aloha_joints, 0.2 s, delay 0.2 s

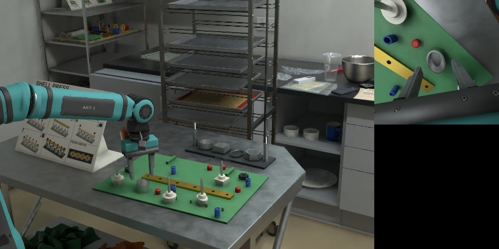R joints -8 -13 120 0 73 -73, 504 60 70, 0 0 -100, -99 16 0, 57. Camera -188 -1311 799, 50 79 -35, 84 -55 -3
[-0.134, -0.231, 2.094, -0.001, 1.278, -1.281, 0.52]

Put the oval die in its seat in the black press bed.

[-0.134, -0.218, 2.142, -0.001, 1.217, -1.316, 0.52]
